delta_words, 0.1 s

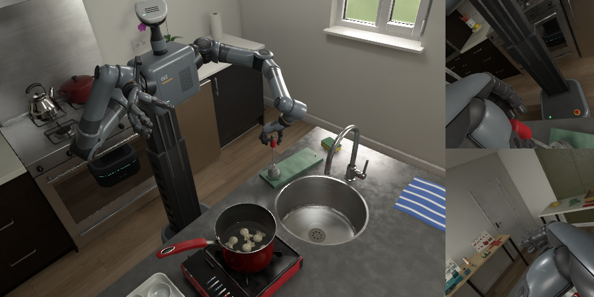R -244 516 823, 83 37 -40, -42 -5 -91, 96, tips 17 -13 122, 29 106 123, 6 107 125, -18 107 121. L 126 958 1222, 0 100 1, 96 0 -29, 37, tips 17 -20 124, 26 -73 125, 6 -73 125, -13 -41 66. Base. Camera 2100, -7 62 78, 99 11 0

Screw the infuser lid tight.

R away 1t500500500 L near 1 ccw 24 close 1t500499500i500500500m500500500r500500500 B500500500
